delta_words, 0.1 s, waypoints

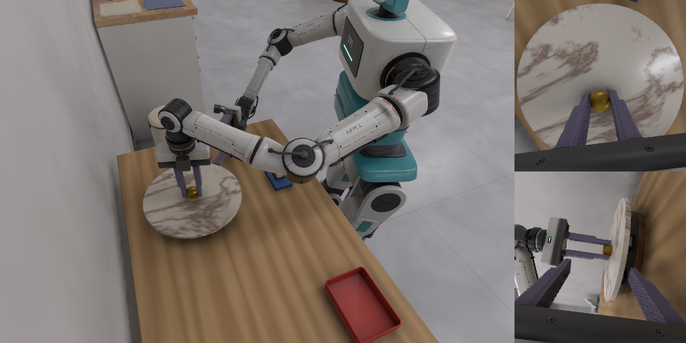R -127 658 758, -32 1 -95, 0 100 1, 96. L -183 674 598, 0 100 0, 99 0 10, 31. Base. Camera 746, 0 71 71, 100 0 0

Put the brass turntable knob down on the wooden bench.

R down 1 near 2 tipaway 0 L right 0 ccw 29 close 31
